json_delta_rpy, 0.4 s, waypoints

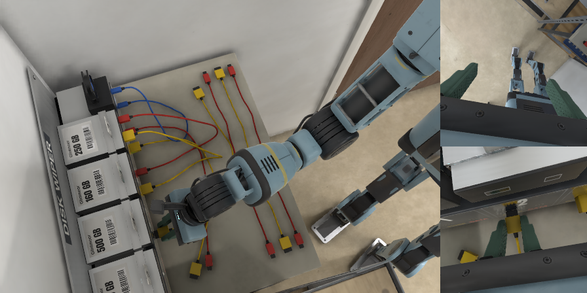R 585 -378 46, 53 -22 -82, -38 -92 0, 23. L 293 199 384, 0 0 -100, 0 -100 0, 110. Camera 599 -167 1030, -23 -27 -93, -75 66 0

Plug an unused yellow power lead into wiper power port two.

{"right": {"position": {"x": 17.0, "y": -7.7, "z": -2.2}, "grip": 0.00}, "left": {"position": {"x": -0.4, "y": 0.1, "z": 0.1}}}
